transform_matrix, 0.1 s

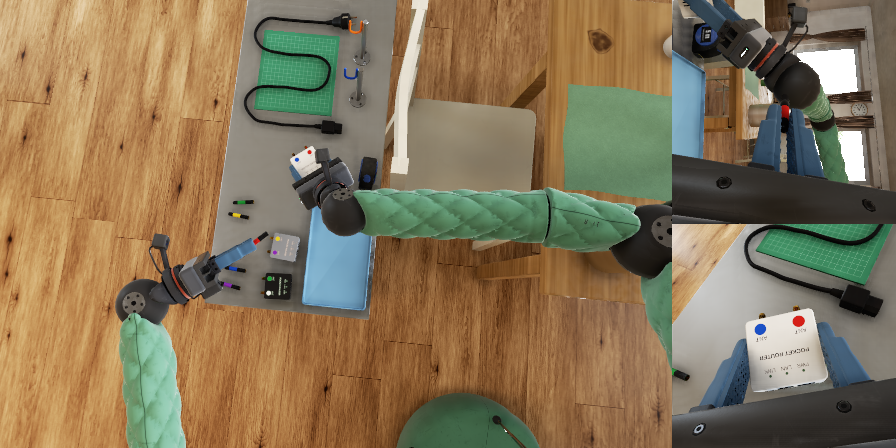R 1072 -168 90, 74 -11 -66, -13 -99 2, 57. L 982 31 222, -16 -98 -7, -32 -2 95, 7. Camera 816 -46 1028, 12 -9 -99, -63 -77 -1
right matrix: 0.661 -0.132 0.739 1.072 -0.076 -0.991 -0.109 -0.168 0.747 0.016 -0.665 0.090; gripper: 0.057
left matrix: 0.934 -0.317 -0.163 0.982 -0.177 -0.016 -0.984 0.031 0.309 0.948 -0.071 0.222; gripper: 0.007

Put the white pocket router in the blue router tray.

right matrix: 0.659 0.028 0.751 1.064 0.035 -0.999 0.007 -0.164 0.751 0.022 -0.660 0.107; gripper: 0.047
left matrix: 0.934 -0.317 -0.163 0.982 -0.177 -0.016 -0.984 0.031 0.309 0.948 -0.071 0.221; gripper: 0.000
